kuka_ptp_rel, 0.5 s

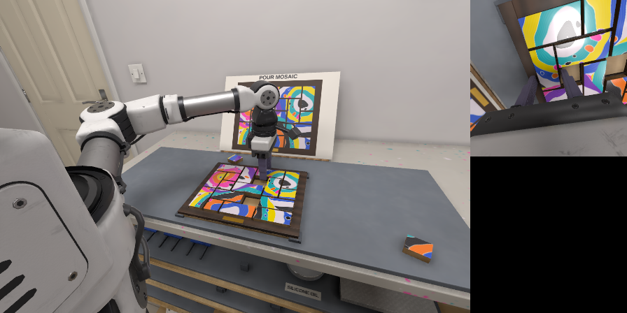R joints -46 99 87 104 80 91 31, 729 -57 39, -1 0 -100, -100 0 1, 48. Torso joints 572. Base. Camera 194 -193 389, 81 35 -47, 35 -93 -9

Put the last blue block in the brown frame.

PTP_REL {A1 -1.15, A2 2.20, A3 -1.42, A4 -3.56, A5 -2.58, A6 1.70, A7 -6.17}
